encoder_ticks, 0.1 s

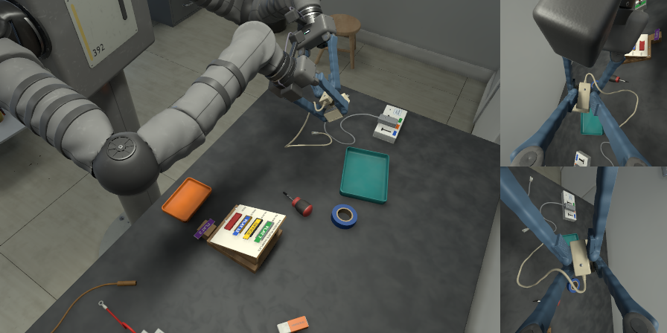R joints 80 17 -82 102 -163 84 146, 624 91 229, 66 34 -67, 71 0 70, 38. L joints 38 39 -24 115 -135 80 94, 596 123 256, 53 -67 -52, -70 -1 -71, 23. Camera 712 -576 792, -26 59 -77, 91 41 1
2964,2244,1112,3214,189,3004,3714,38,2481,2491,1774,3361,511,2960,3116,23

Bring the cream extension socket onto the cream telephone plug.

2964,2243,1113,3214,190,3003,3714,29,2481,2485,1771,3348,514,2954,3106,0
